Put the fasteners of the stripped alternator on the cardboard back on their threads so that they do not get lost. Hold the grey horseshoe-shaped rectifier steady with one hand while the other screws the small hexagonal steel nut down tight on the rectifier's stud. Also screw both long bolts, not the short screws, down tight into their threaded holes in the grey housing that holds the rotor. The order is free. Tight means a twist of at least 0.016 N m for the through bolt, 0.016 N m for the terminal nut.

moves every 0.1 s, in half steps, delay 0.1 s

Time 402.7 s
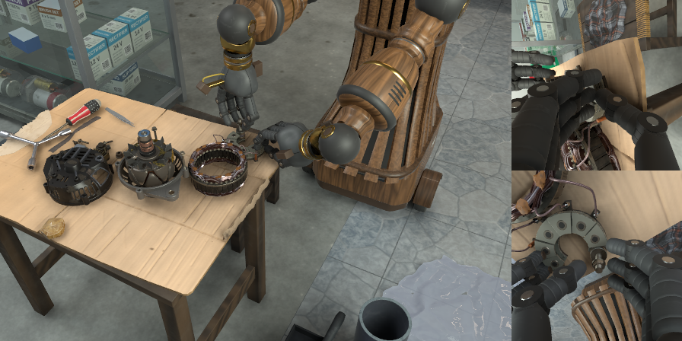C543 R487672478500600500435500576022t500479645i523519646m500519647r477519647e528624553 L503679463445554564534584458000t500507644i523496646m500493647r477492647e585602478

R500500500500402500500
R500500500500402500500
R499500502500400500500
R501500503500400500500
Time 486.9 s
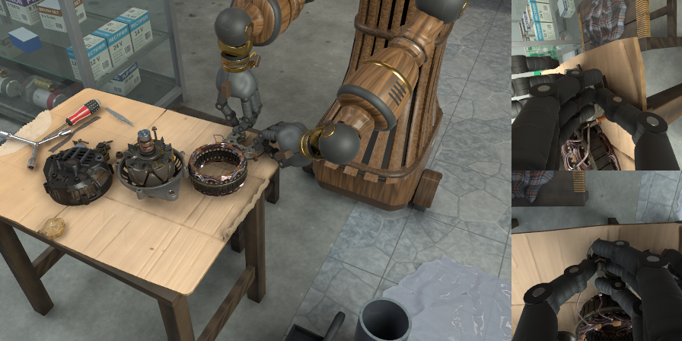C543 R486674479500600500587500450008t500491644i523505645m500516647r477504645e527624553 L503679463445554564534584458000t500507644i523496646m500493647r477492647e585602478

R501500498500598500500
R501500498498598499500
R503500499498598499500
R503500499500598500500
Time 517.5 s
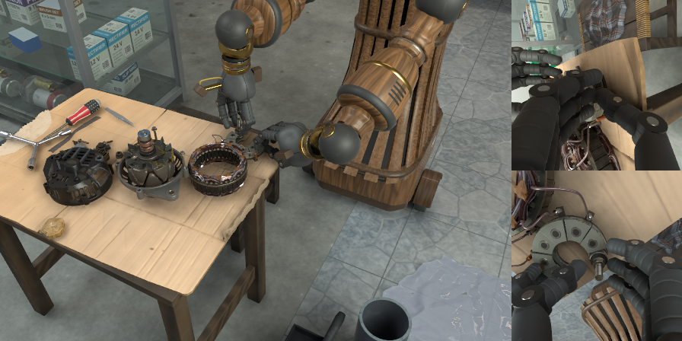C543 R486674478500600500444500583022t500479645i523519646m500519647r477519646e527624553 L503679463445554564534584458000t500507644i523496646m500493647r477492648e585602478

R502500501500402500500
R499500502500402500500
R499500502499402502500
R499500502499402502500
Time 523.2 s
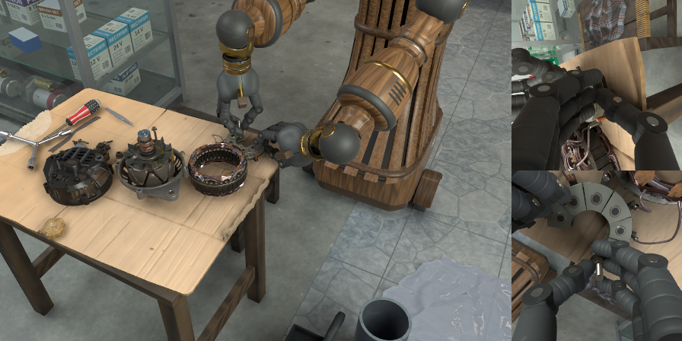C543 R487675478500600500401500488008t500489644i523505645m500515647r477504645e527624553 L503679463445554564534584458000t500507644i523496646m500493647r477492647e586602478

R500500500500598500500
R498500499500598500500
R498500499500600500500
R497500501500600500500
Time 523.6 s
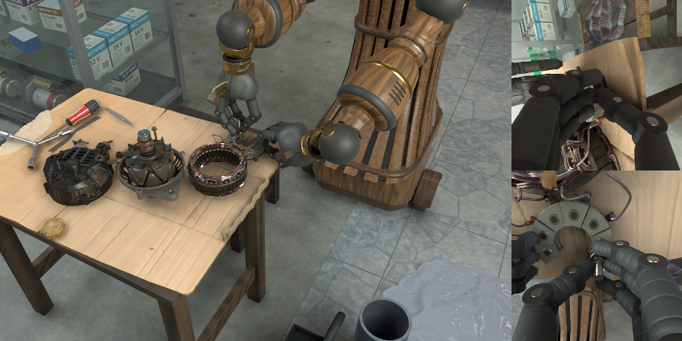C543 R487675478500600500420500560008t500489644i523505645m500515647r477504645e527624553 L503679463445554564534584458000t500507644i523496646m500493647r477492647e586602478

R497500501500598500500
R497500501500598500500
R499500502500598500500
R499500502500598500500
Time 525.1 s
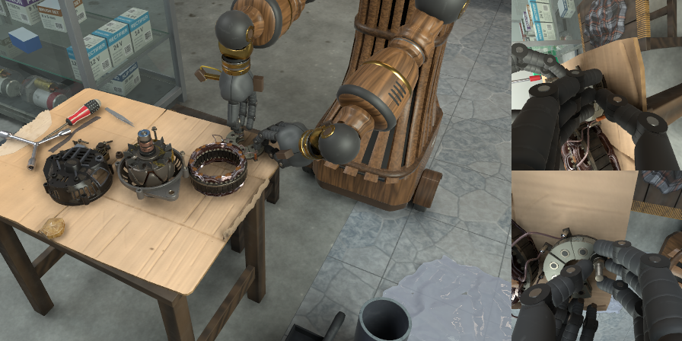C543 R486675478500600500525500597013t500487645i523507645m500517647r477507645e527624553 L503679463445554564534584458000t500507644i523496646m500493647r477492648e585602478

Ri500510501m500502499r500510501
Ri500508501m500499499r500508501
Rr500505501
Rt500498500m500499500
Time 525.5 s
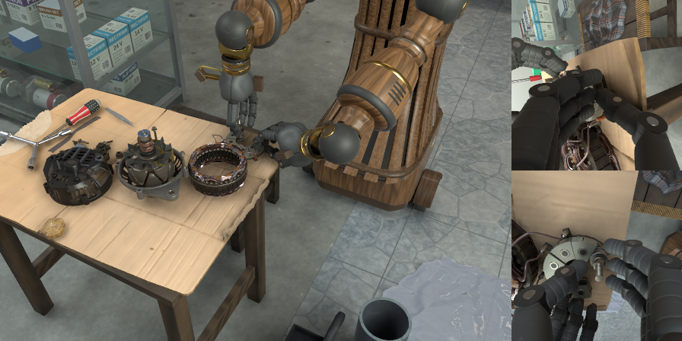C543 R486675478500600500525500597021t500481645i523517646m500520646r477517646e527624553 L503679463445554564534584458000t500507644i523496646m500493647r477492648e585602478

R500500500500474500500t500499500
R500500500500432500500
R502500501500408500500i500501501
R502498501500402500500
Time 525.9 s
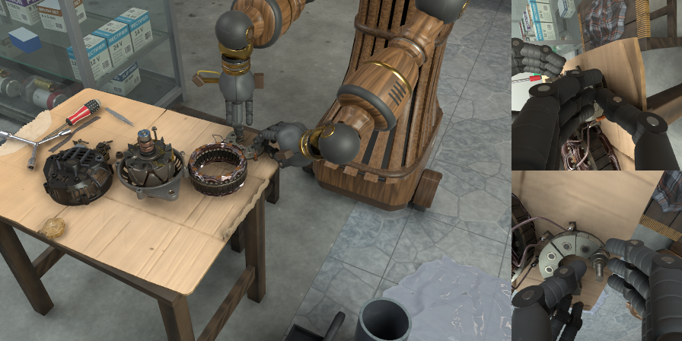C543 R486675478500600500492500600022t500480645i523518646m500519646r477519647e527624553 L503679463445554564534584458000t500507644i523496646m500493647r477492648e585602478

R503498499500402500500
R503500499500402500500
R502500501500402500500
R501500503500402500500
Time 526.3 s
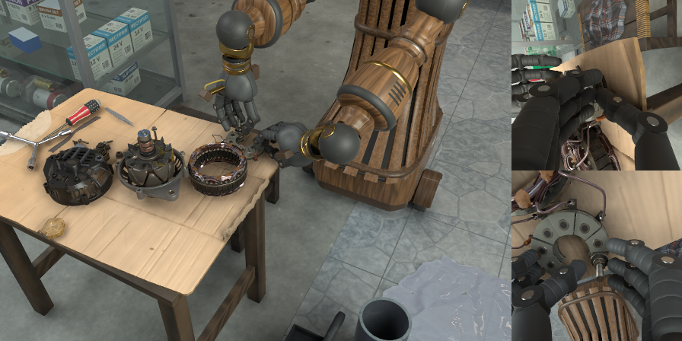C543 R487675478500600500425500567022t500480645i523519647m500519646r477519647e527624553 L503679463445554564534584458000t500507644i523496646m500493647r477492648e585602478

R499500502500402500500
R499500502500402500500
R499500502500402500500
R501500503500402500500
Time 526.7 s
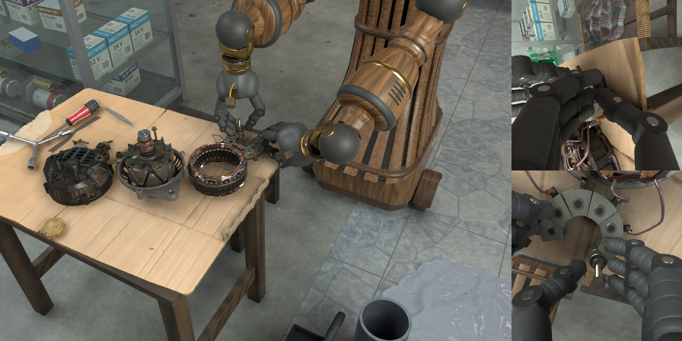C543 R486675478500600500400500497022t500480645i523519647m500519646r477519647e527624553 L503679463445554564534584458000t500507644i523496646m500493647r477492648e585602478

R501500503500402500500
R500500500500402500500
R500500500500402500500
R499498502500402500500
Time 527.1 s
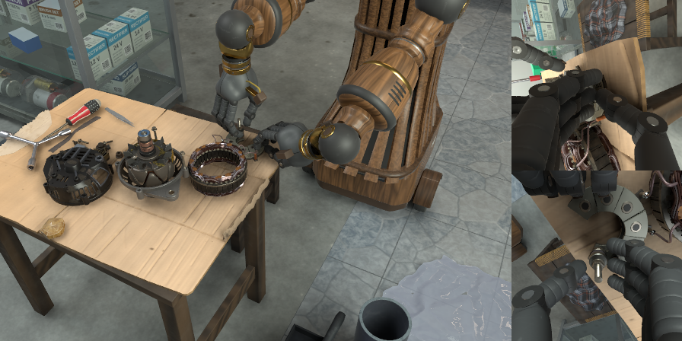C543 R486675478500600500429500429022t500480645i523519647m500519646r477519647e527624554 L503679463445554564534584458000t500507644i523496646m500493647r477492648e585602478

R499498502500402500500
R497500501500400500500
R498500499500400500500
R498500499500402500500
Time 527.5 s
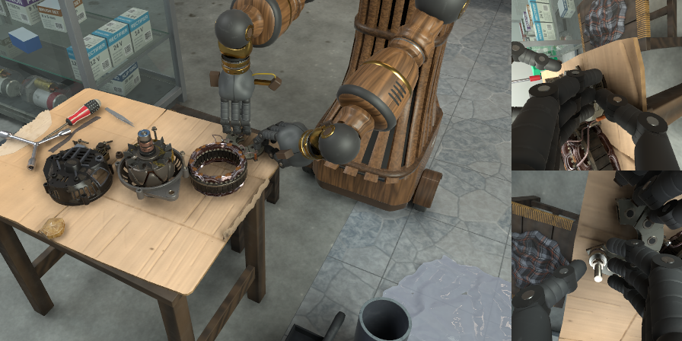C543 R486675479500600500498500400022t500480645i523519647m500519646r477519647e527624554 L503679463445554564534584458000t500507644i523496646m500493647r477492648e585602478

R500500500500402500500
R498500499500402500500
R498500499500402500500
R498498499499402502500
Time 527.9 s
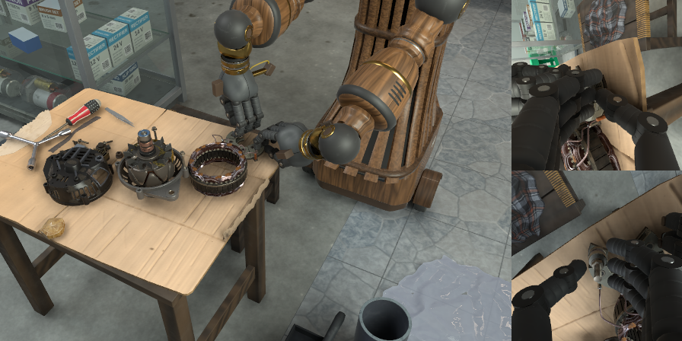C543 R486675479500600500567500426022t500480645i523519647m500519646r477519647e526624554 L503679463445554564534584458000t500507644i523496646m500493647r477492648e585602478

R501498498499402502500
R501500498500402500500
R499500497502402501500
R498500499502408501500
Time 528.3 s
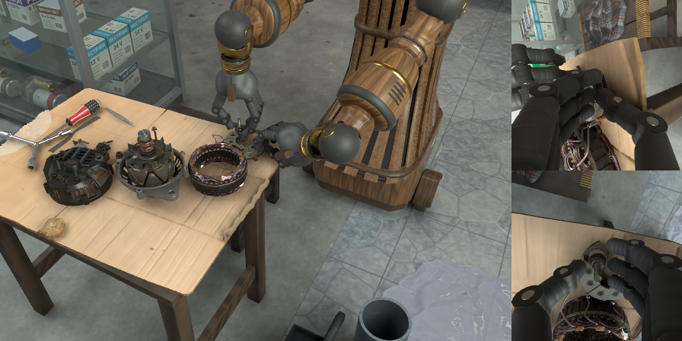C543 R486675478500600500600500492022t500480645i523519647m500519646r477519647e527624554 L503679463445554564534584458000t500507644i523496646m500493647r477492648e585602478

R500500500500444500500
R500500500500482500500
hold
R500498500500500500500
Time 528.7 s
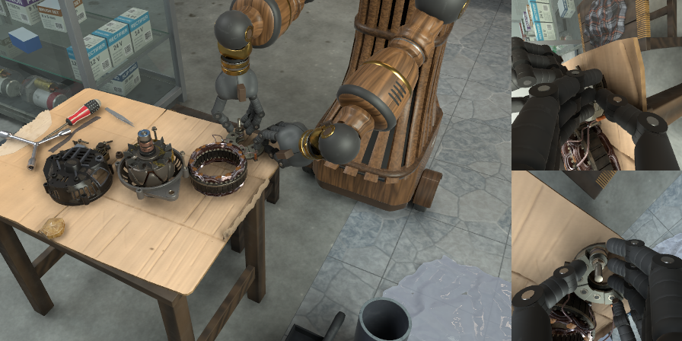C543 R486675478500600500596500526022t500480645i523519647m500519646r477519647e527624553 L503679463445554564534584458000t500507644i523496646m500493647r477492648e585602478

Rt500504500i500495500m500496500r500496500
Rt500505500i500494500m500495500r500495500
R500500500t500505500i500494500m500495500r500495500
Rt500505500i500494500m500495500r500495500
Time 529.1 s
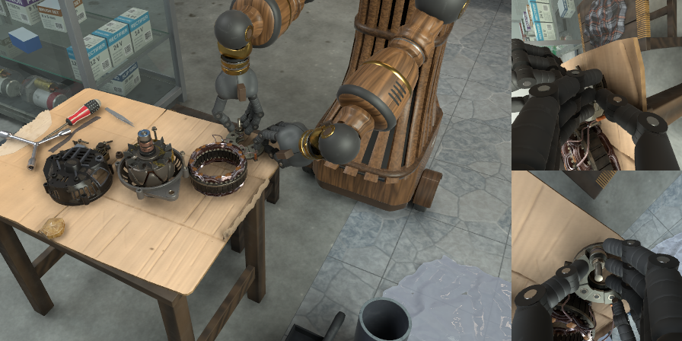C543 R486675478500600500596500527015t500483645i523515647m500516647r477515647e527624553 L503679463445554564534584458000t500507644i523496646m500493647r477492648e585602478

Rt500505500i500494500m500498500r500495500
Rt500505500i500494500m500500499r500495500
Rt500505500i500494500m500501500r500495500
Rt500499500r500495500
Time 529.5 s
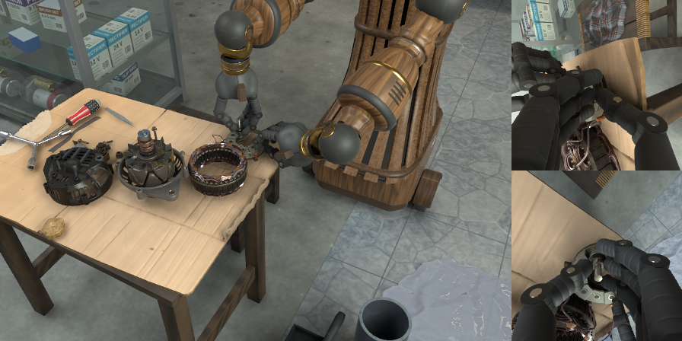C543 R486675478500600500596500526010t500487645i523508647m500515647r477510647e527624553 L503679463445554564534584458000t500507644i523496646m500493647r477492648e585602478

Rt500501499i500498499m500499500r500499500
Rt500504498i500498499m500497499r500499499
Rt500508497i500497498m500496498r500498498
Rt500509496i500497498m500495498r500497498
R500500500500506500500t500508497
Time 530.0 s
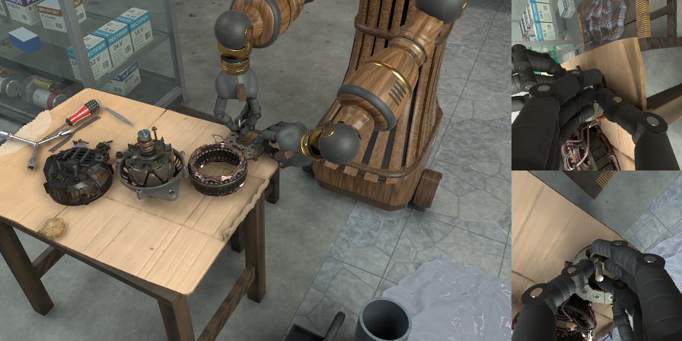C543 R486675478500600500596500526009t500489645i523504646m500515647r477506646e526624553 L503679463445554564534584458000t500507644i523496646m500493647r477492648e585602478

R502500501500542500500m500494498
R502500501500580500500
R502500501500596500500t500506498m500493498
R500500500498598499500
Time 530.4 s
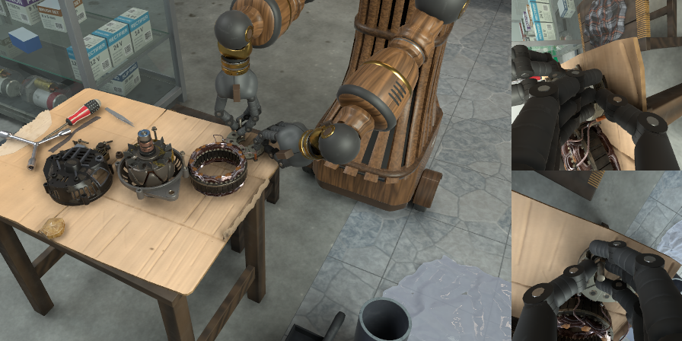C543 R486675478500600500600500495008t500490644i523502645m500516647r477504645e527624553 L503679463445554564534584458000t500507644i523496646m500493647r477492648e585602478

R500498500498598499500
R502500501500598500500
R502500501500598500500i500499500
R503500499500598500500
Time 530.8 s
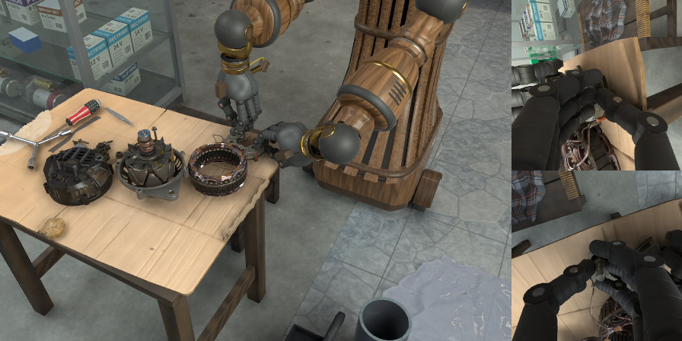C543 R486675479500600500569500428008t500490644i523502645m500516647r477504645e527624554 L503679463445554564534584458000t500507644i523496646m500493647r477492647e586602478

R501500498500598500500
R501500498500598500500
R501500498500598500500
R501500498500600500500
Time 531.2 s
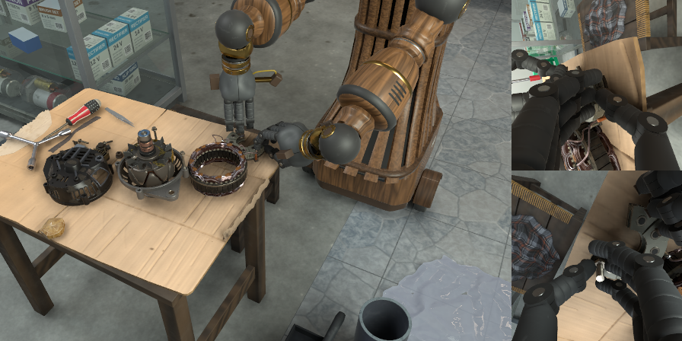C543 R486675479500600500501500400008t500490645i523501645m500516647r477504645e527624554 L503679463445554564534584458000t500507644i523496646m500493647r477492647e586602478

R501500498500600500500
R500500500498598499500
R500500500500598500500
R500500500500598500500
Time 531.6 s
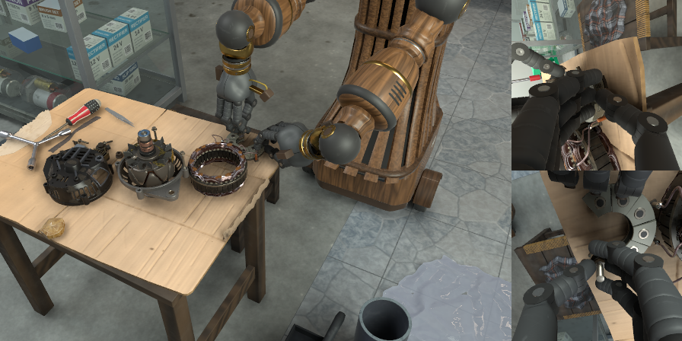C543 R487675479500600500431500427008t500490645i523501645m500516647r477504645e527624554 L503679463445554564534584458000t500507644i523496646m500493647r477492647e586602478

R501500498500598500500m500493498
R498500499500598500500
R498500499500598500500
R498500499500598500500
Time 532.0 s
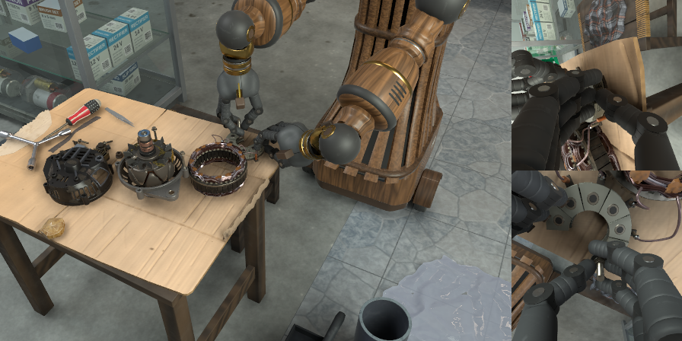C543 R487675478500600500400500494008t500490645i523501645m500516647r477504645e527624553 L503679463445554564534584458000t500507644i523496646m500493647r477492647e586602478

R498500499500598500500
R498500499500600500500
R499500502500600500500
R499500502500598500500
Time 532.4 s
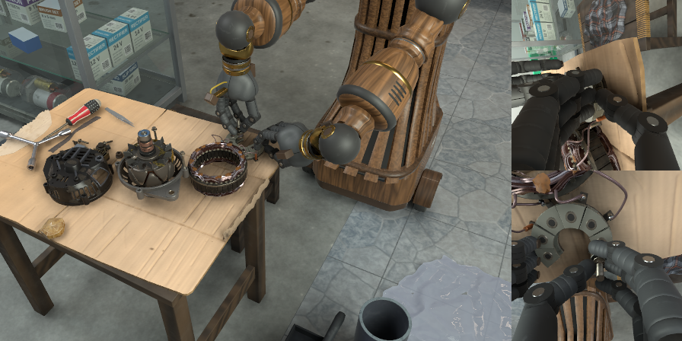C543 R487675478500600500424500565008t500490645i523501645m500516647r477504645e527624553 L503679463445554564534584458000t500507644i523496646m500493647r477492648e585602478

R497500501500598500500
R497500501500598500500
R499500502500598500500
R499500502500580500500
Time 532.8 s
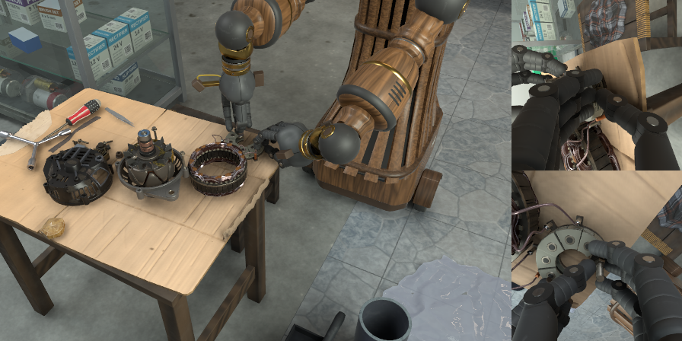C543 R486675478500600499489501599008t500490645i523501645m500516647r477504645e527624553 L503679463445554564534584458000t500507644i523496646m500493647r477491648e585602478

R500500500501540498500
R500500500
R500500500500500500500
hold
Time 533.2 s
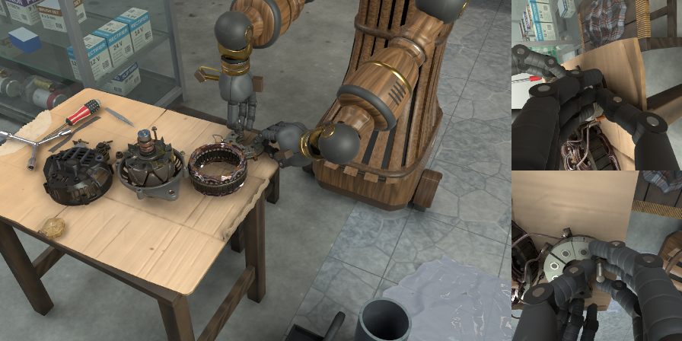C543 R486675478500600500525500597008t500490645i523501645m500516647r477504645e526624553 L503679464445554564534584458000t500507644i523496646m500493647r477491648e585602478

Rt500504499m500496499
Rt500501500m500499500
Rt500499500i500502500m500501500r500502500
Rt500497500i500503500m500503500r500503500
Rt500496499i500505500m500504499r500505500
Rt500492500i500511501m500507500r500509501
Rt500492500i500513502m500504500r500510502
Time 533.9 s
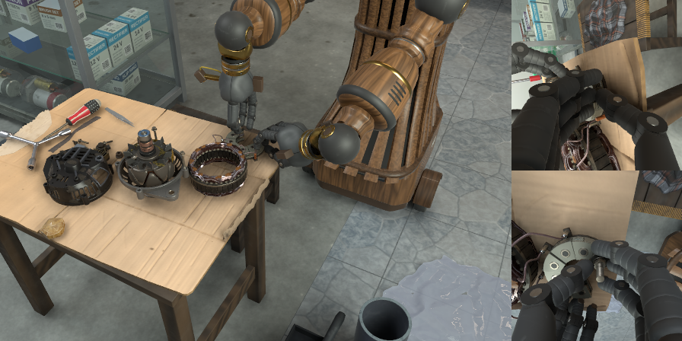C543 R486675478500600500525500597015t500487645i523505645m500519647r477508645e527624553 L503679464445554564534584458000t500507644i523496646m500493647r477491648e585602478

Ri500511501m500501500r500509501
Ri500507501m500497500r500506501
hold
R500498500500482500500
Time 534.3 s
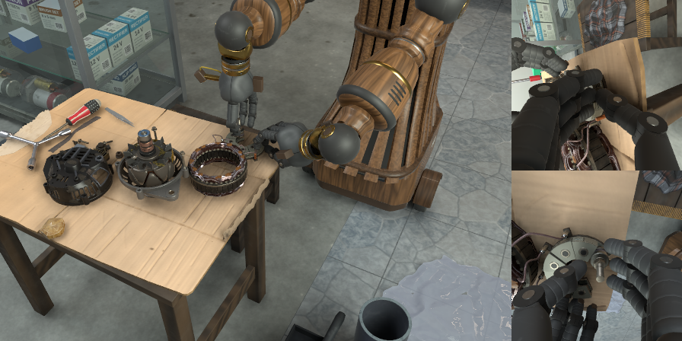C543 R486675478500600500525500597023t500480645i523517646m500521647r477518646e527624553 L503679464445554564534584458000t500507644i523496646m500493647r477491648e585602478

R502498501500442500500i500501500
R502500501500412500500i500501500
R502500501500402500500
R502500501500402500500
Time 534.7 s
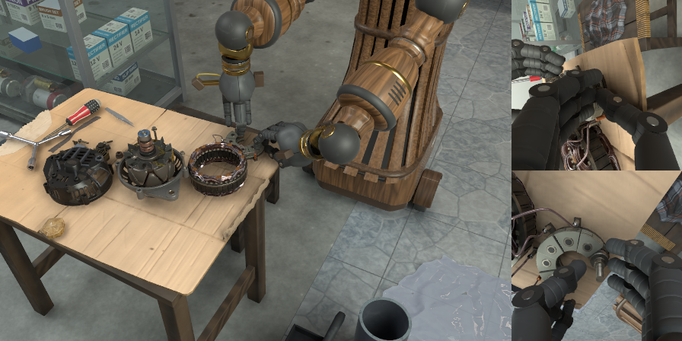C543 R486675478500600500477500597022t500479645i523519646m500520647r477518646e527624553 L503679464445554564534584458000t500507644i523496646m500493647r477491648e585602478

R502500501500402500500
R500500500500402500500
R500498500500402500500
R502498501500402500500
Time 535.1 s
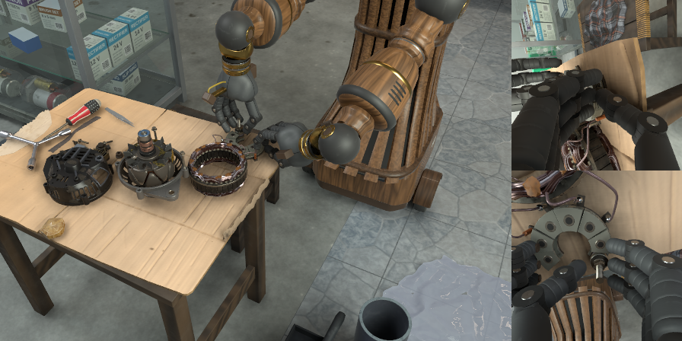C543 R486675478500600500416500555022t500479645i523519646m500520647r477519646e527624553 L503679464445554564534584458000t500507644i523496646m500493647r477491648e585602478

R502500501500402500500
R499500502500402500500
R499500502500402500500
R499500502500400500500
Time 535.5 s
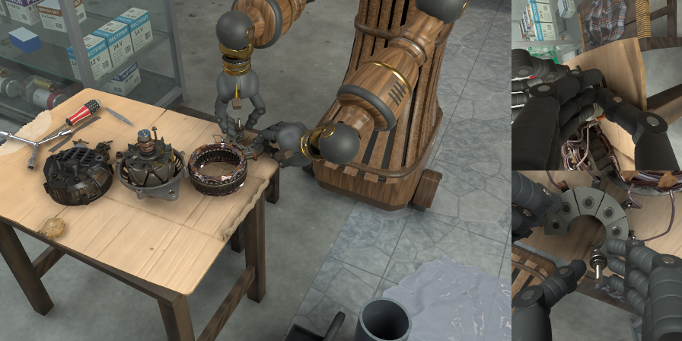C543 R487675478500600500402500483022t500479645i523519646m500520647r477519646e527624553 L503679464445554564534584458000t500507644i523496646m500493647r477491648e585602478

R499500502500400500500
R499498502500402500500
R499498502500402500500
R499500502500402500500
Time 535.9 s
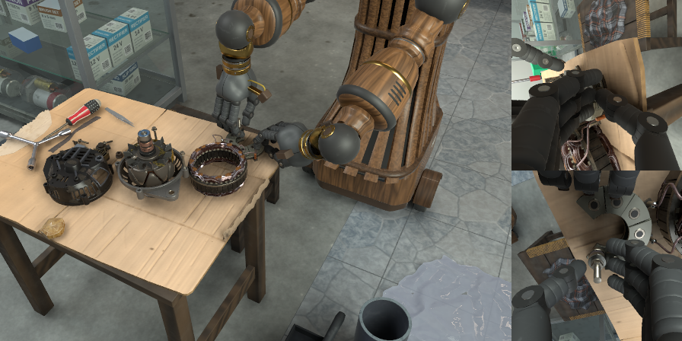C543 R486675479500600500441500419022t500479645i523519646m500520647r477519646e527624553 L503679464445554564534584458000t500507644i523496646m500493647r477491648e585602478

R500500500500402500500
R500500500500402500500
R498500499500402500500
R497500501500402500500
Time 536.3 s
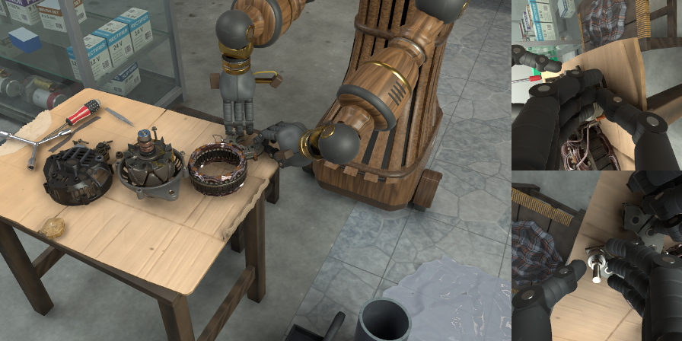C543 R486675479500600500513500401022t500479645i523519646m500520647r477519646e527624554 L503679464445554564534584458000t500507644i523496646m500493647r477491648e585602478

R498500499500402500500
R500500500500402500500
R501498498500402500500
R498498499500402500500
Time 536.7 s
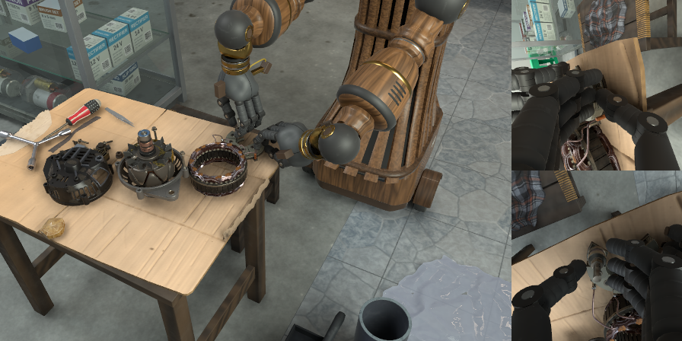C543 R486675479500600500577500437022t500479645i523519646m500520647r477519646e527624554 L503679464445554564534584458000t500507644i523496646m500493647r477491648e585602478

R499500497500402500500
R499500497500402500500
R501500498500404500500
R500500500500434500500
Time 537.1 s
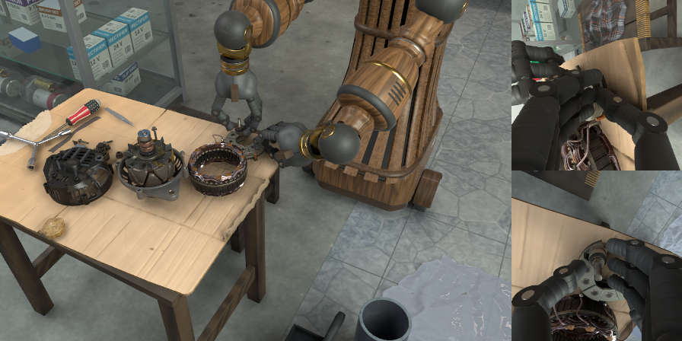C543 R486675478500600500600500507022t500479645i523519646m500520647r477519646e526624553 L503679464445554564534584458000t500507644i523496646m500493647r477491648e585602478

hold
hold
hold
Rt500505500i500495500m500494500r500496500
hold
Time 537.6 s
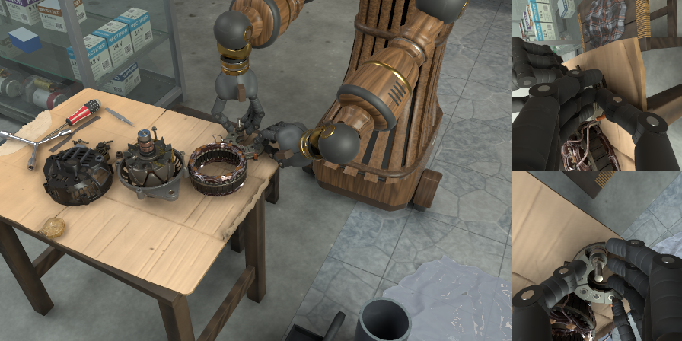C543 R486675478500600500597500526022t500480645i523519646m500519647r477518646e526624553 L503679464445554564534584458000t500507644i523496646m500493647r477491648e585602478

Rt500505500m500494500r500495500
Rt500505500i500495500m500494499r500495500
Rt500505500i500495500m500499499r500495500
Rt500505500i500495500r500495500
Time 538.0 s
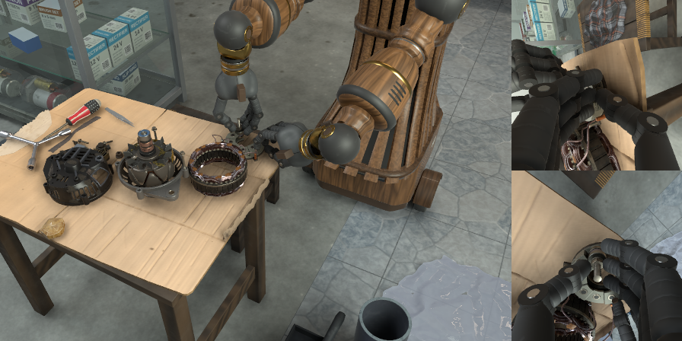C543 R486675478500600500597500526010t500485645i523513647m500514647r477513646e526624553 L503679464445554564534584458000t500507644i523496646m500493647r477491648e585602478

Rt500499500i500495500r500495500
Rt500499500i500495500r500495500
Ri500495500r500495500
Rt500505498i500500499m500498499r500500499
